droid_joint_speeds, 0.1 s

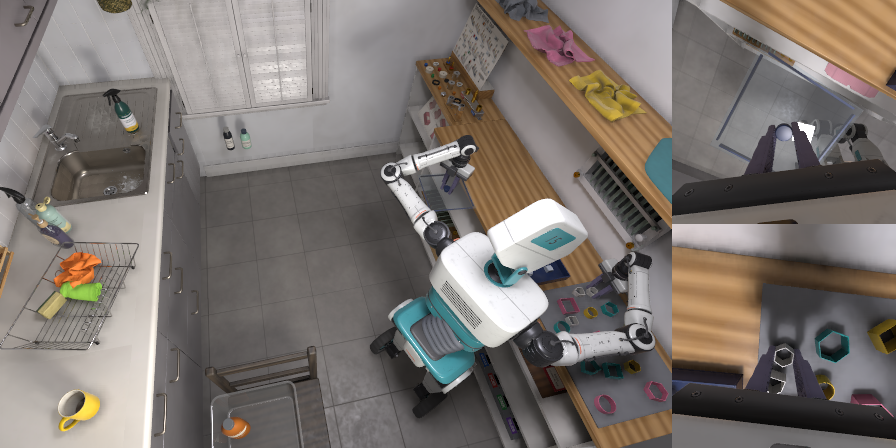R joints 88 30 -84 65 -94 94 -122, 584 -223 29, 0 0 -100, -39 -92 0, 32. L joints 120 88 -92 113 103 -116 43, 321 440 168, -1 0 -100, 25 -97 0, 29. Torso joints 315. Base. Camera -685 -136 1408, 33 45 -83, 84 -54 4

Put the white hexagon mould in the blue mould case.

[0.14, 0.01, 0.04, 0.05, 0.06, 0.16, 0.05, 0.78, 0.00, 0.01, 0.00, 0.01, 0.00, 0.00, 0.00, 0.85, 0.001, 0.000, 0.000, 0.00]
